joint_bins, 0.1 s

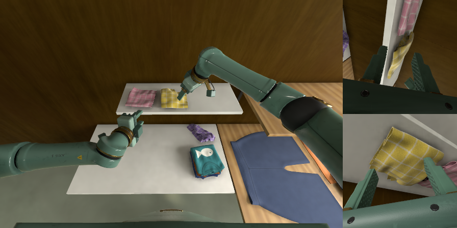R joints 70 20 -67 74 92 -89 30, 583 -65 1243, 29 29 -91, -71 71 0, 71. L joints 52 47 -91 126 5 -80 26, 459 131 1216, 91 -20 -37, 37 -2 93, 38. Torso joints 608. Base. Head 0 48. Camera 93 0 1645, 67 0 -74, 0 -100 0

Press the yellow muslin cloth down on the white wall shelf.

129 123 128 121 128 129 121 154 128 128 128 128 128 128 128 89 128 128 128 128 128 128
